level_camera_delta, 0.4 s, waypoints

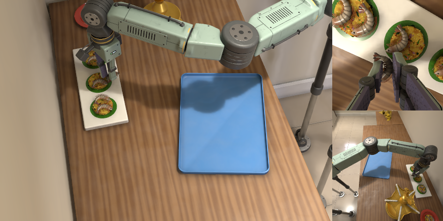R -211 1215 1032, 0 100 0, -62 0 78, 14. Base. Camera 2106, -3 81 59, 100 4 0

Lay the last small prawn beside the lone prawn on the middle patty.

R459508528500562500498 B500500500
